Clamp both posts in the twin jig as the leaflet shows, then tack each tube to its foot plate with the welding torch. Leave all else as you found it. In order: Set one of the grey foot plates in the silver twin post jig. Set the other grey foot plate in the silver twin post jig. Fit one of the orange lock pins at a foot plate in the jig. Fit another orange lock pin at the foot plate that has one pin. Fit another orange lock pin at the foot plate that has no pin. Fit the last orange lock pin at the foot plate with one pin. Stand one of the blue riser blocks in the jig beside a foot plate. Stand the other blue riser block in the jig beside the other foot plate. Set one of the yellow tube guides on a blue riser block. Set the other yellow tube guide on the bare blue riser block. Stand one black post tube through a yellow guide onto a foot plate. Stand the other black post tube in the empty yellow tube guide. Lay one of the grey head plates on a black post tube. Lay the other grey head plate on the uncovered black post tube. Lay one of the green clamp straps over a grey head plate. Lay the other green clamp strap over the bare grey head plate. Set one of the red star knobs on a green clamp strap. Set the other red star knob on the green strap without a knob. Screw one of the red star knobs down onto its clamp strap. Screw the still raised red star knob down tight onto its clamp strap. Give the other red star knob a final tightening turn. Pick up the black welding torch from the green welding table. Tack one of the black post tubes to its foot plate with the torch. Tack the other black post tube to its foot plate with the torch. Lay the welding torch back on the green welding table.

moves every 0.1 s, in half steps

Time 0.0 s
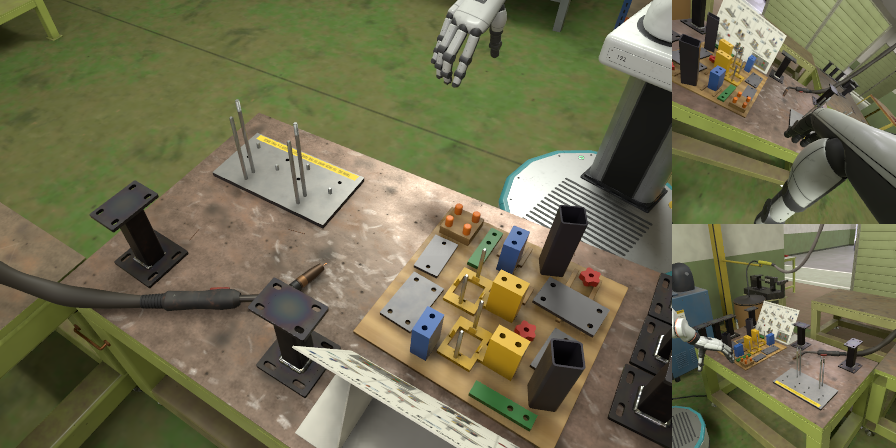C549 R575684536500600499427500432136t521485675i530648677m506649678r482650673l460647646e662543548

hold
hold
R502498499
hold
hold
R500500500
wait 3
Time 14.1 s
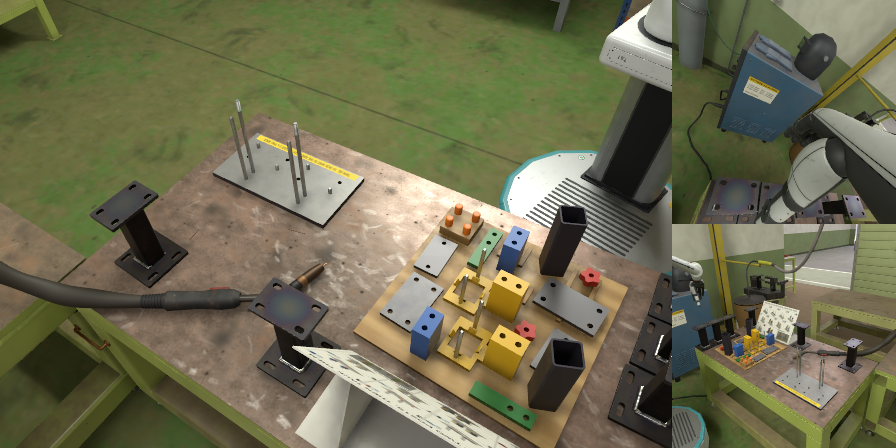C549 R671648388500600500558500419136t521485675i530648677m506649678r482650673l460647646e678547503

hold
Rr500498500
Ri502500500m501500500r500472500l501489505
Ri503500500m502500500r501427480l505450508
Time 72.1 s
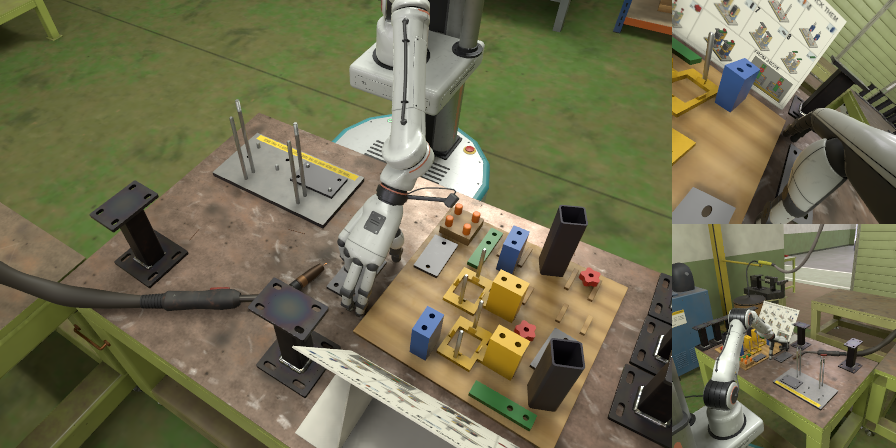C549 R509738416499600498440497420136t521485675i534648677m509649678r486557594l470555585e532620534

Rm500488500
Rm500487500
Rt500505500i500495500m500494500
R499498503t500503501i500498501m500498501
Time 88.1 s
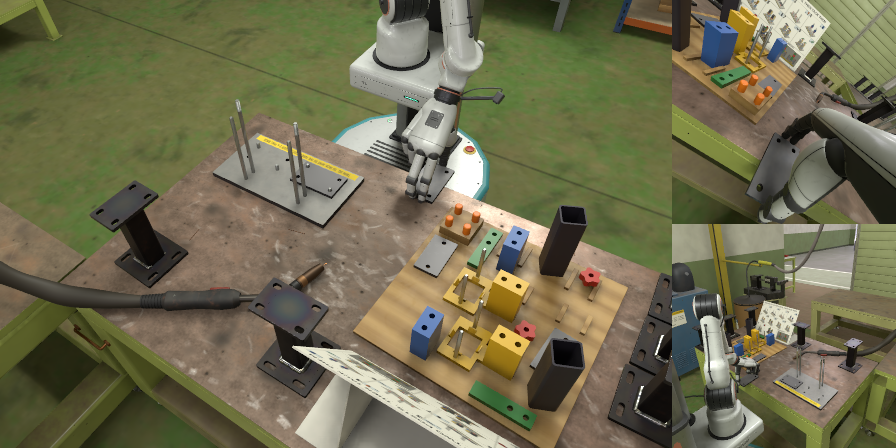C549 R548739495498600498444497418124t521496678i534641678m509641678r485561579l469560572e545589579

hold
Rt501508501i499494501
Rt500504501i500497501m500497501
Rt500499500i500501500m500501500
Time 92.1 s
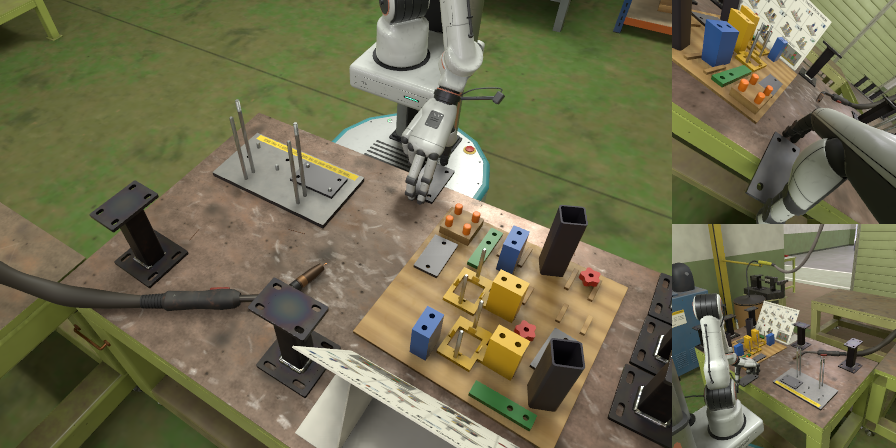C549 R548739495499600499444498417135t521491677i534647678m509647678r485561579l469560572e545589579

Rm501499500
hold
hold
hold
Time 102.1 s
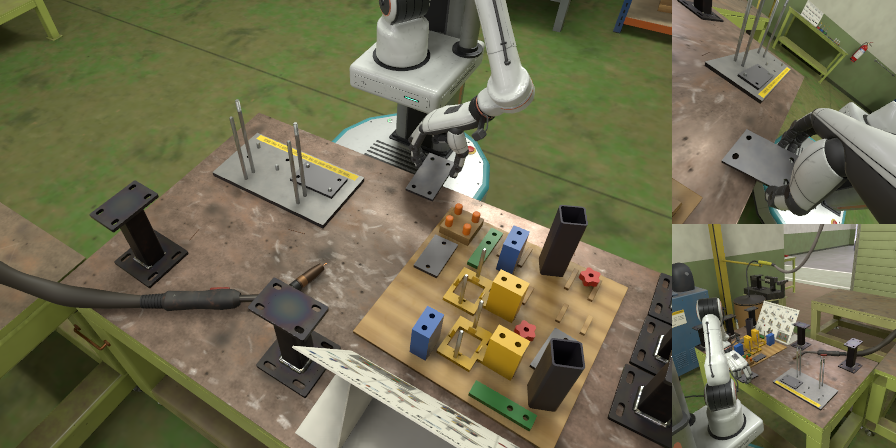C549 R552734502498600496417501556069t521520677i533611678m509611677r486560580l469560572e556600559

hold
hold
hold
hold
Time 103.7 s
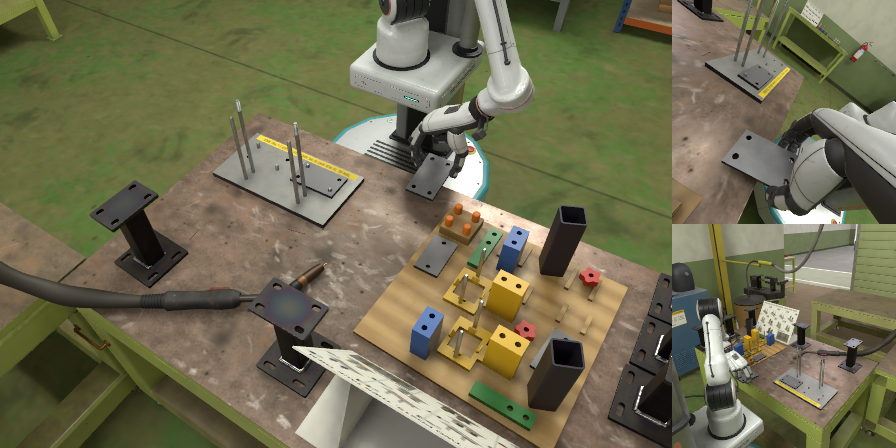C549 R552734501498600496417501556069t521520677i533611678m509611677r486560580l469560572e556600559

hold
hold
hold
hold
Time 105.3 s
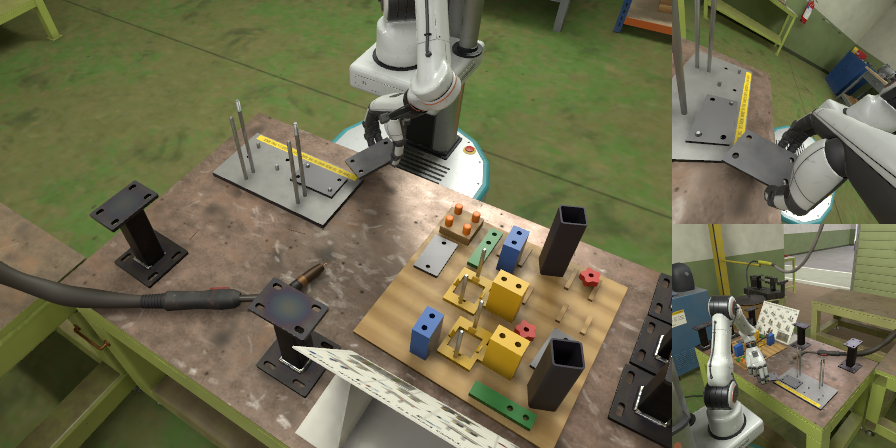C549 R516725508495600496456501590069t522520677i533611678m509611677r486561579l469560572e538595563

R406478517500538504500t503543490i499478496m499480495
R405478515501538506500
R405478515501538506500
R405478515499538507500
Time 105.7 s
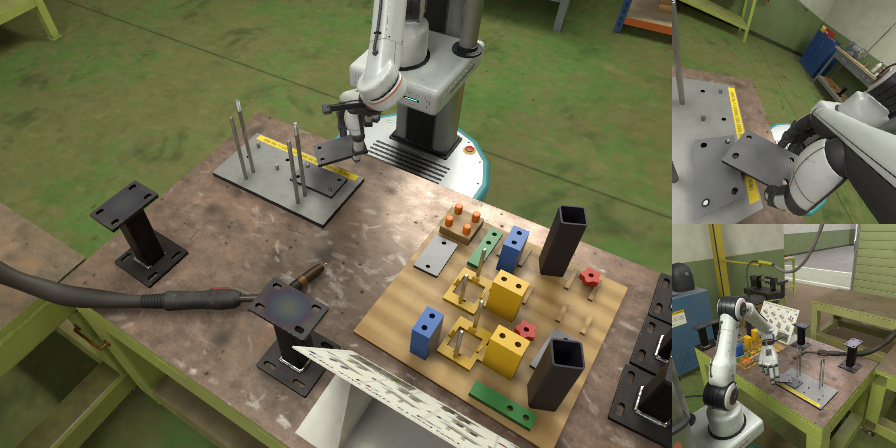C549 R496721511493600499483500599069t522520677i534611678m508611677r486561579l469560572e528596561

R405478515498538505500t503542491m500481496
R405478515500538504500
R405480515501536506500
R405482515502536508500t503541491i498479497
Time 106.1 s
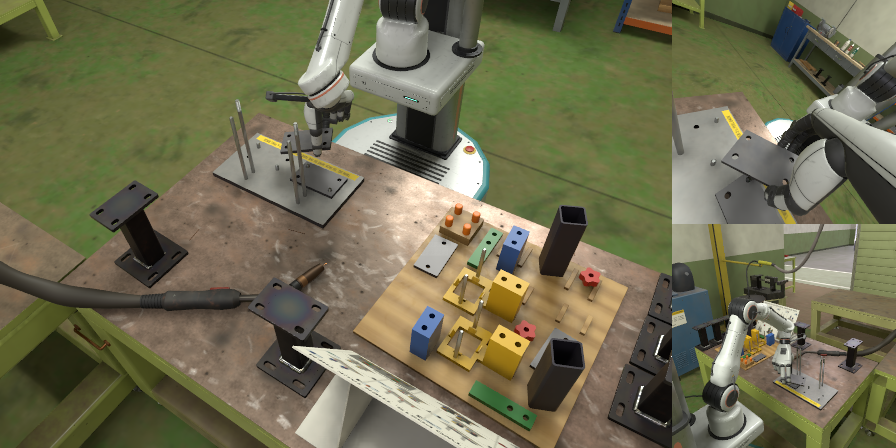C549 R475717514491600501512500599069t522520677i534611678m509611677r486561579l469560572e517600560

R407484515500538509500
R410490513499538507500
R419502511501536506500
R429518506501534506500t503540491i498480496m499482496
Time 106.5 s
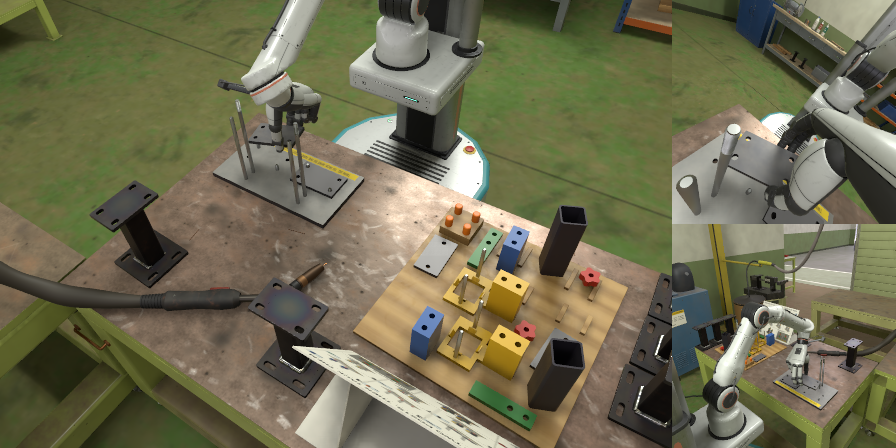C549 R457715516489599504537500593069t521520677i534611679m509611677r486561579l469560572e505606556

R449536501503530505500
R467544501502524504500t503539491
R486542498499512503500t503540491
R496528500
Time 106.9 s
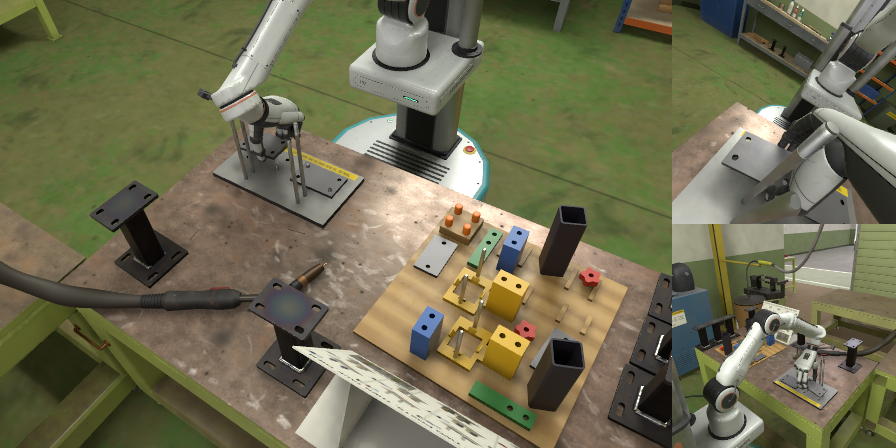C549 R447725516490599508556499583069t521520677i534611678m509611677r486561579l469560572e496615552

R503512501499500503500
hold
R503494501
hold
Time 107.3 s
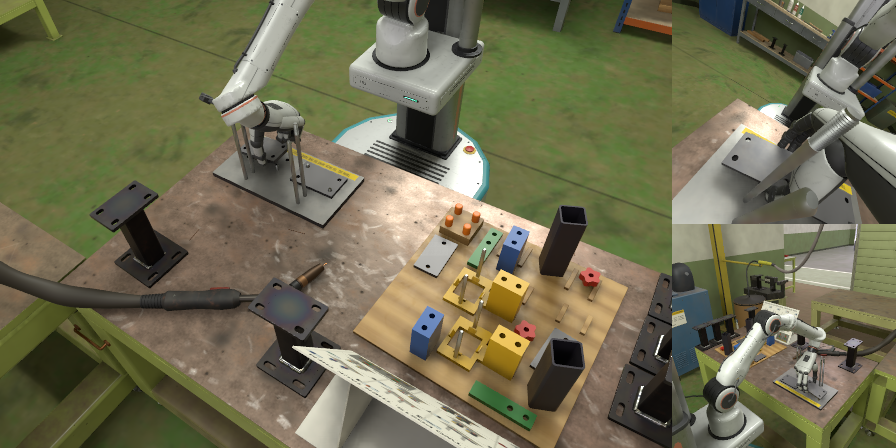C549 R447728516489599508556500583069t521520677i534611678m509611677r486561579l469560572e495616551

hold
hold
R503494501
hold
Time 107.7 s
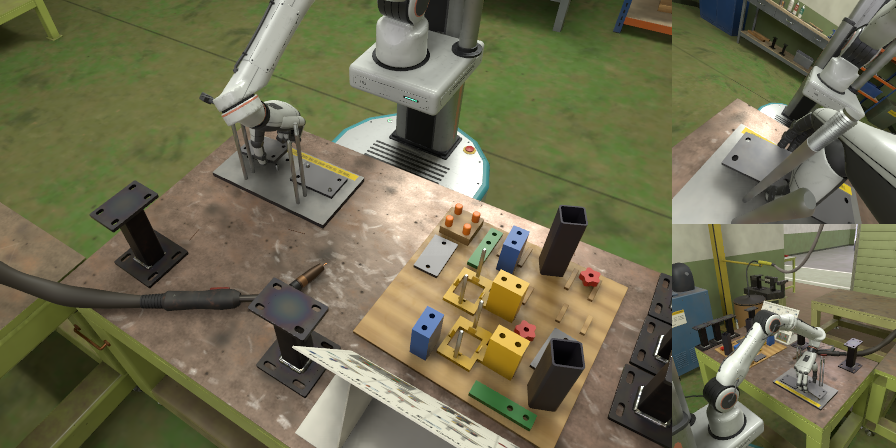C549 R447728516489599508556500583069t521520677i534611678m509611677r486561579l469560572e495615552

hold
hold
R501496502504500503500
hold
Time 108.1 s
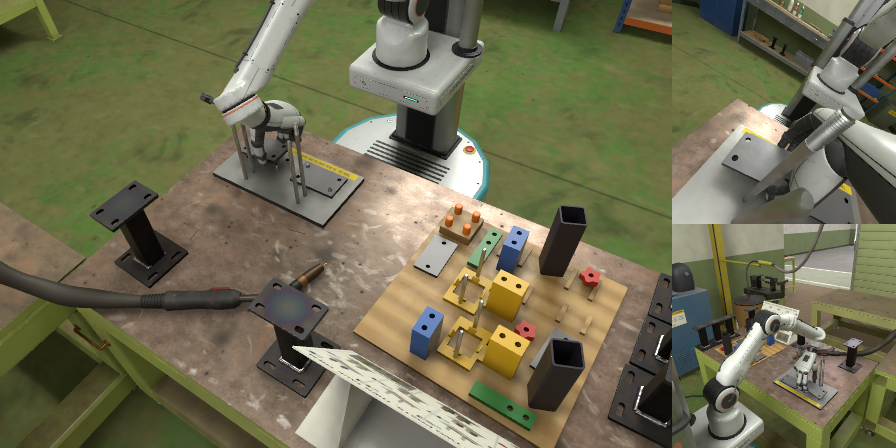C549 R447728516489599508556499583069t521520677i534611678m509611677r486561579l469560572e496616551

R503494501501500502500
hold
R501494502
hold
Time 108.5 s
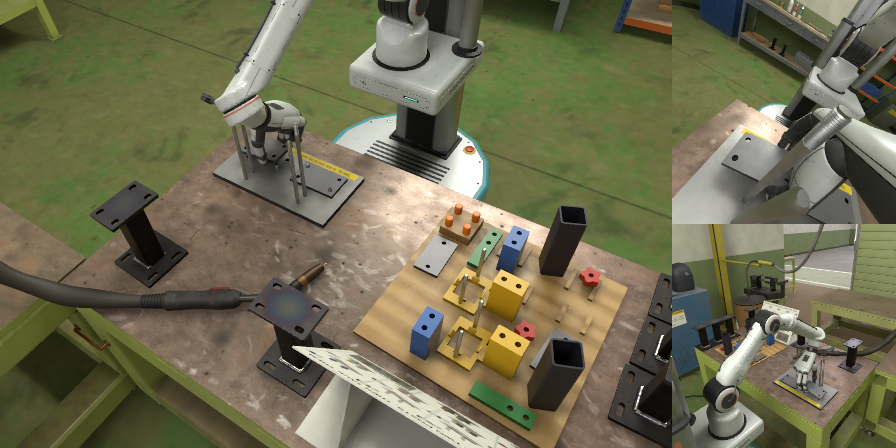C549 R447728516489599509556499583069t521520677i534611678m509611677r486561579l469560572e496615551

hold
hold
hold
hold
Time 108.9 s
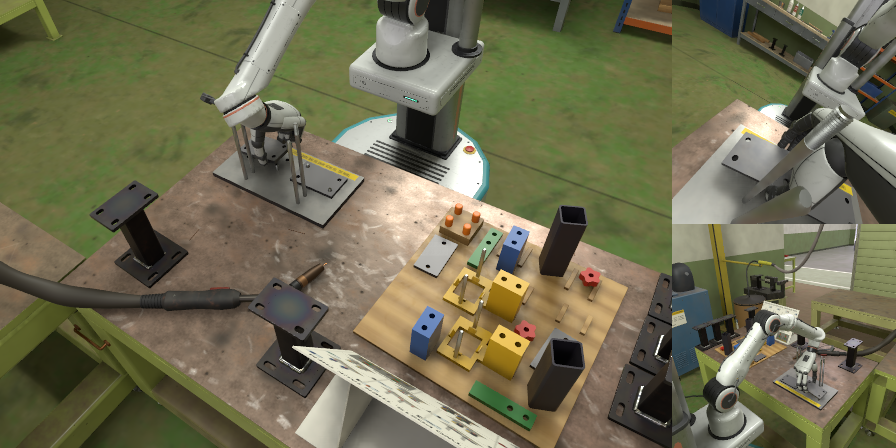C549 R447728516489599509556499583069t521520677i534611678m509611677r486561579l469560572e496616551

hold
hold
hold
hold
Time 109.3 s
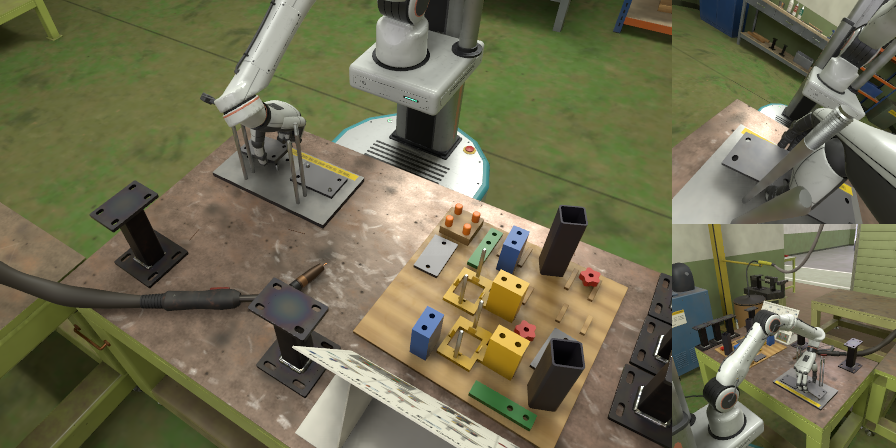C549 R447728516489599509556499583069t521520677i534611678m509611677r486561579l469560572e496616551

hold
hold
hold
hold
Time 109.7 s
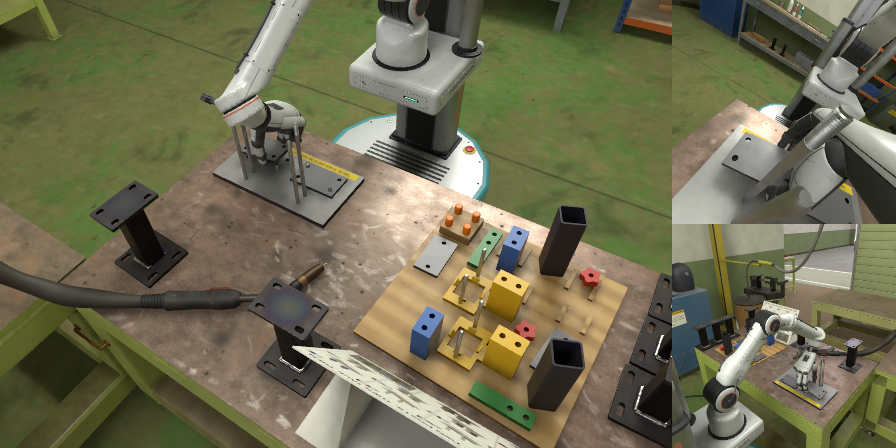C549 R447728516489599509556499583069t521520677i534611678m509611677r486561579l469560572e496616551

hold
hold
hold
hold
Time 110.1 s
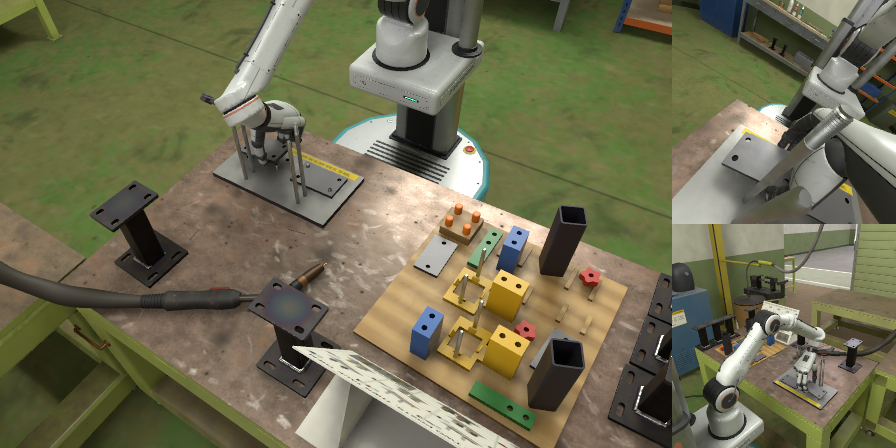C549 R447728516489599509556499583069t521520677i534611678m509611677r486561579l469560572e496616551

hold
hold
hold
hold
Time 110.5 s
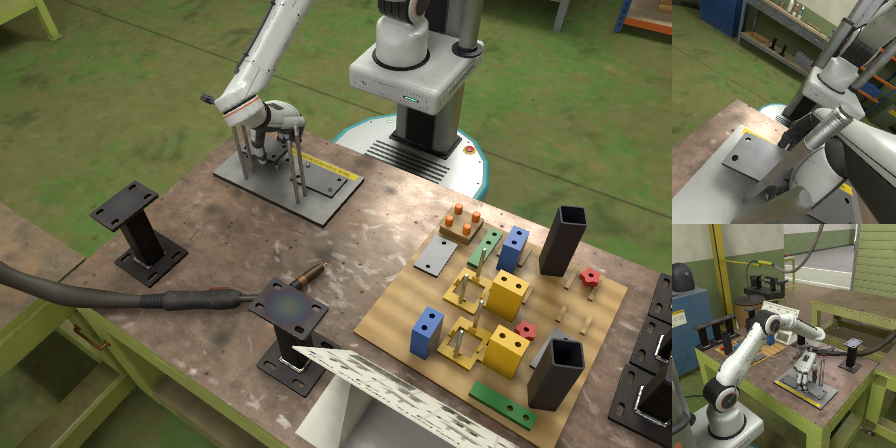C549 R447728516489599509556499583069t521520677i534611678m509611677r486561579l469560572e496616551

hold
hold
hold
hold
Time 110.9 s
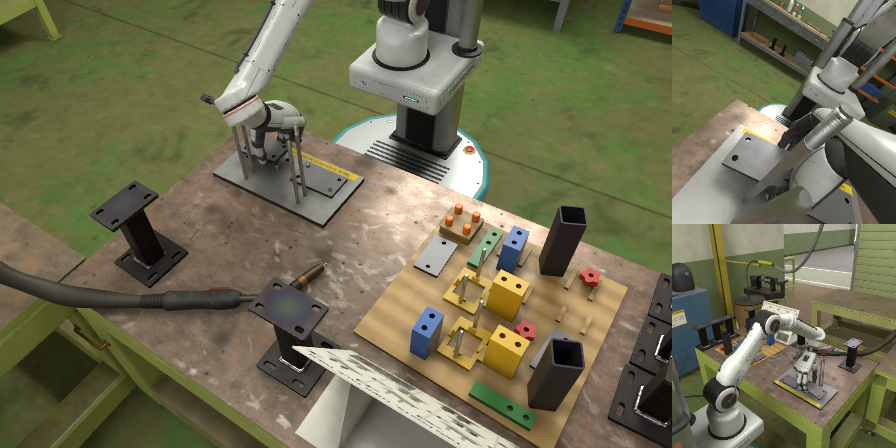C549 R447728516489599509556499583069t521520677i534611678m509611677r486561579l469560572e496616551

hold
hold
hold
hold
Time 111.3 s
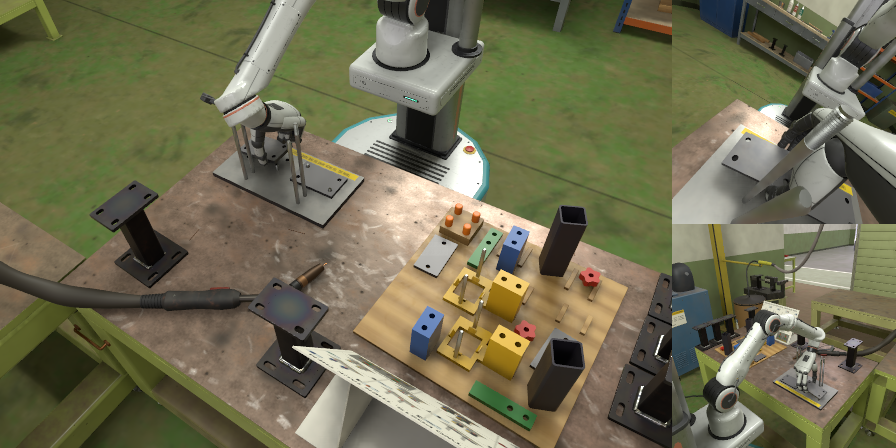C549 R447728516489599509556499583069t521520677i534611678m509611677r486561579l469560572e496616551

hold
hold
hold
hold
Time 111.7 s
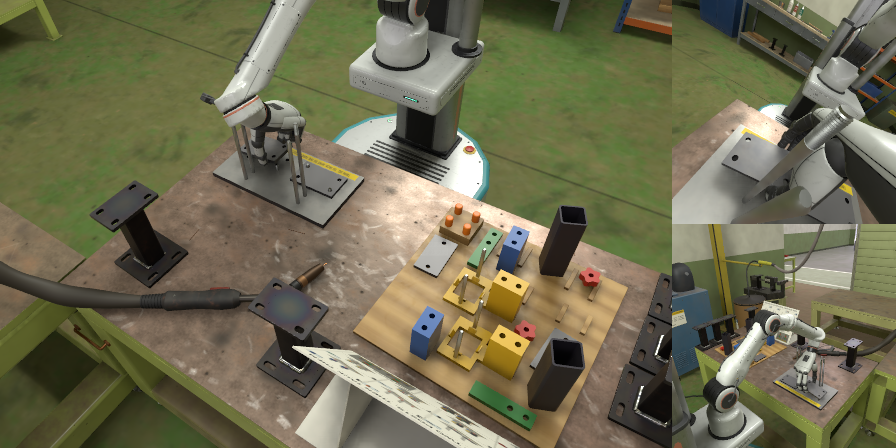C549 R447728516489599509556499583069t521520677i534611678m509611677r486561579l469560572e496616551

hold
hold
hold
R503500501504500505500
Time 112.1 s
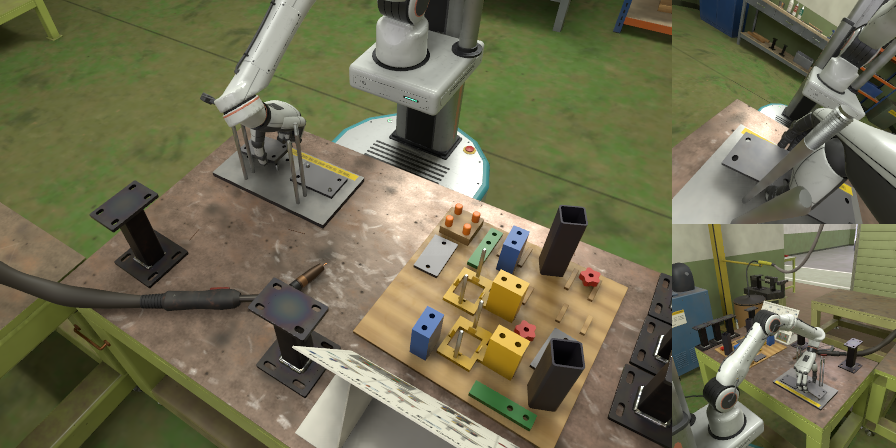C549 R447728516489599509556499583069t521520677i534611678m509611677r486561579l469560572e496616551

R504506498508500507500
R505510497511500508500
R504510500511500508500
R503510501509500509500
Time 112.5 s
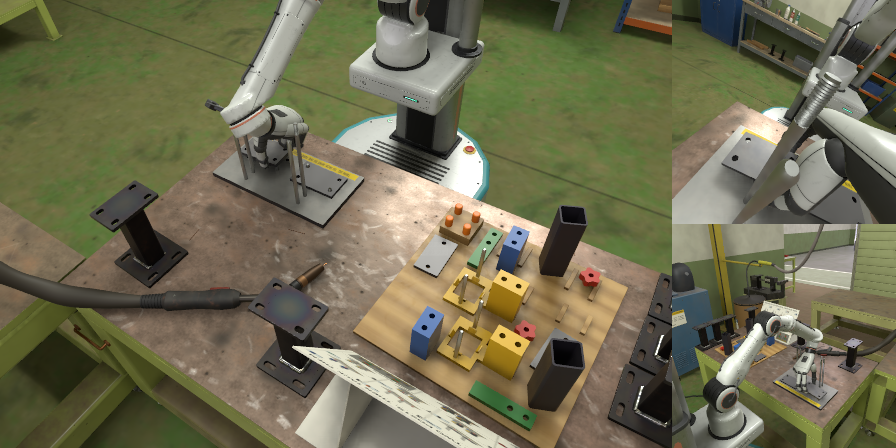C549 R448731516484598515556496583069t521520677i534611678m509611677r486561579l469560572e496618548

R502506499508500507500
hold
hold
hold
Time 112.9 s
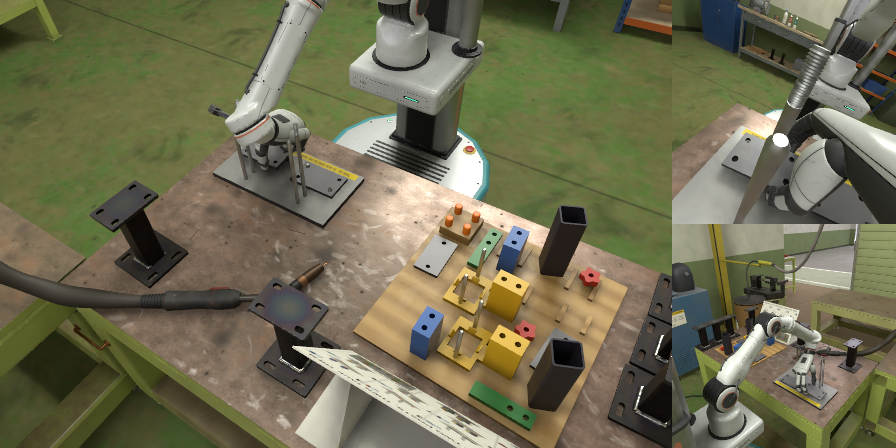C549 R448732516481597518556495582069t521520677i534611678m509611677r486561579l469560572e496620546

Rt505540491m500482497
hold
hold
hold
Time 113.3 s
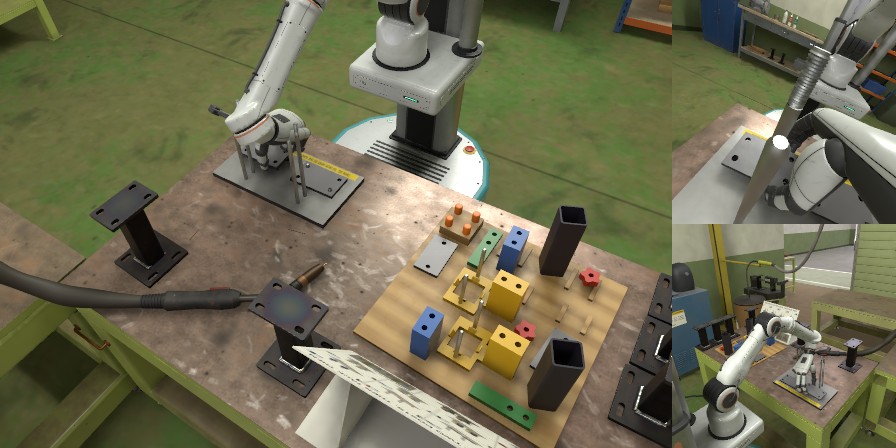C549 R448732516481597518556495582069t521520677i534611678m509611678r486561579l469560572e496620546

hold
hold
hold
R504496503499500507500
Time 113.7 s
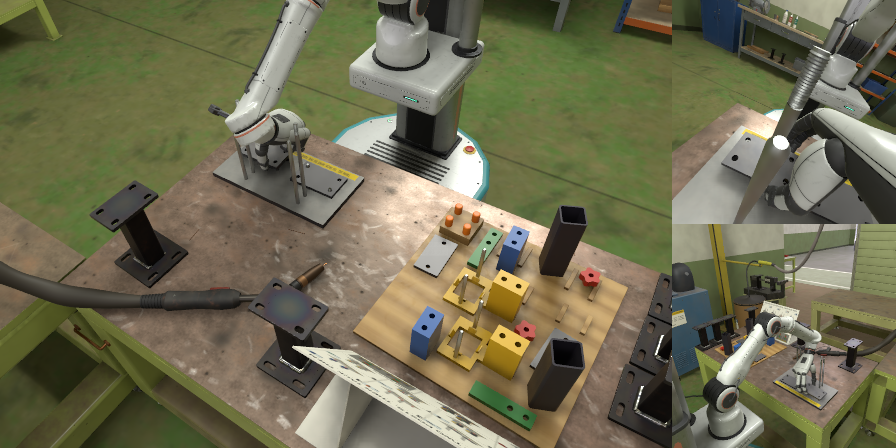C549 R448732516481597518556495582069t521520677i534611678m509611678r486561579l469560572e496620546

R505496502498502510500t504539491m499483496
R505498502499500507500
R501500502
R501502502
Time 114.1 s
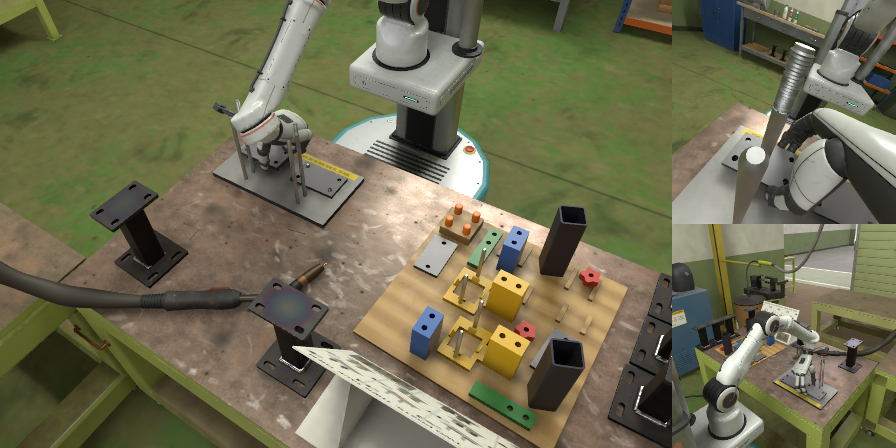C549 R448733516477596517557499582069t521520677i534611678m509611678r486561579l469560572e497619547

R501502502
R501502502
R501502502
hold
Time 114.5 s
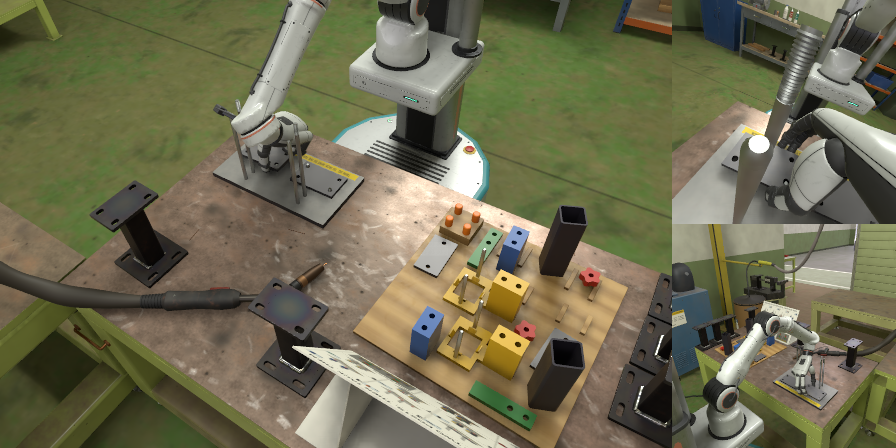C549 R448734516477596517557499582069t521520677i534611678m509611678r486561579l469560572e497619546

hold
R501500502498502501500t504532494i498484497m500486497
Rt501512499i499494499m500495499
Rt500499500i500501500m500500501
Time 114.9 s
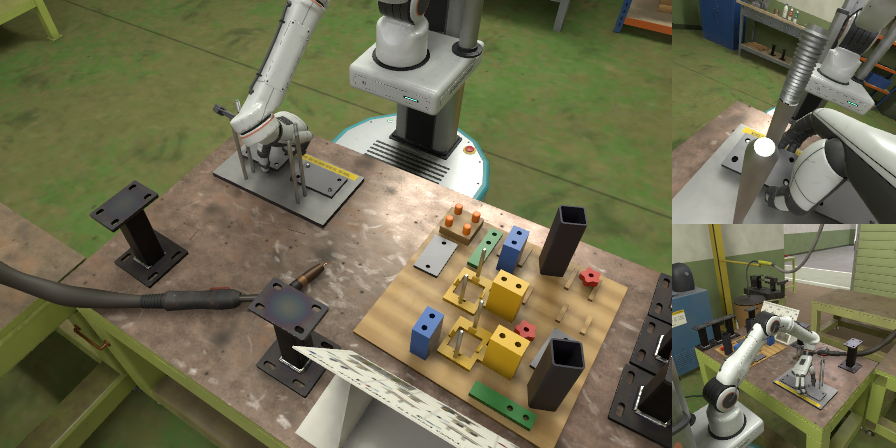C549 R448734516478596517557499582070t520519677i533611678m509611677r486561579l469560572e497619547

Ri500502500m500501500
Rt500499500i500502500m500502500
Rt500499500i500503500m500504500
Rt500495500i500505500m499507501r500499501l500499501
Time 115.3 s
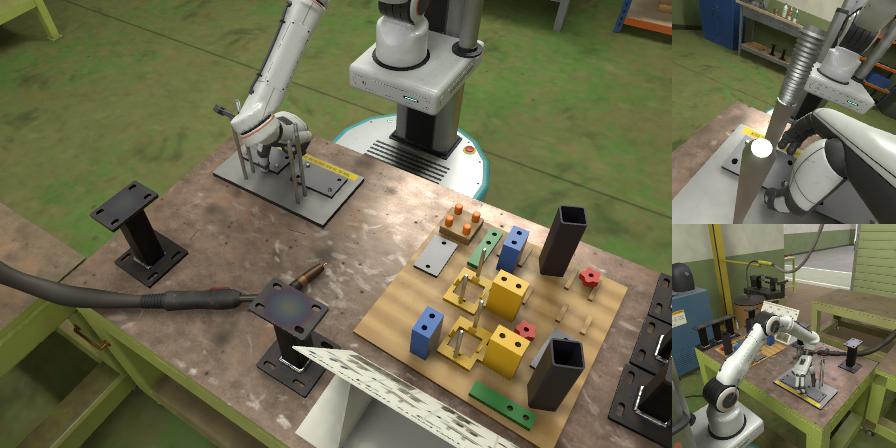C549 R448734516477596517557499582074t520517677i533613678m509612677r486561579l469560572e497619546

Rt501492500i500510500m499513501r500498506l501498505
Rt501494500i500507500m500514501r500496507l500498504
Rt501498500m500513501r500498509l501498508
Rm500509500r500499505l500499505
